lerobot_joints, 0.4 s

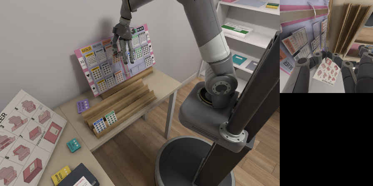R joints -20 24 -36 96 18 77 138, 641 24 1070, 16 34 -93, -98 18 -10, 0, tips 0 -12 175, 30 106 171, 0 8 178, -30 114 166. Torso joints 729. Base. Camera 8 639 1558, 44 -58 -68, -81 -59 -3
{"j1.pos": -20.2, "j2.pos": 23.8, "j3.pos": -35.6, "j4.pos": 95.9, "j5.pos": 17.9, "j6.pos": 76.9, "j7.pos": 137.6, "grip.pos": 0, "thumb_x.pos": 0.0, "thumb_y.pos": -12.3, "thumb_z.pos": 175.3, "index_x.pos": 30.3, "index_y.pos": 106.1, "index_z.pos": 170.8, "middle_x.pos": 0.0, "middle_y.pos": 7.5, "middle_z.pos": 177.9, "ring_x.pos": -30.3, "ring_y.pos": 113.6, "ring_z.pos": 166.4, "t1.pos": 729.5, "forward.pos": 0.0, "left.pos": 0.0, "turn_left.pos": 0.0}

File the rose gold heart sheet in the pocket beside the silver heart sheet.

{"j1.pos": -14.4, "j2.pos": 30.9, "j3.pos": -34.2, "j4.pos": 88.3, "j5.pos": 20.5, "j6.pos": 79.6, "j7.pos": 132.6, "grip.pos": 0, "thumb_x.pos": 0.0, "thumb_y.pos": -8.8, "thumb_z.pos": 174.1, "index_x.pos": 30.3, "index_y.pos": 106.0, "index_z.pos": 170.9, "middle_x.pos": 0.0, "middle_y.pos": 2.0, "middle_z.pos": 175.0, "ring_x.pos": -30.3, "ring_y.pos": 113.5, "ring_z.pos": 166.5, "t1.pos": 729.6, "forward.pos": 0.0, "left.pos": 0.0, "turn_left.pos": 0.0}
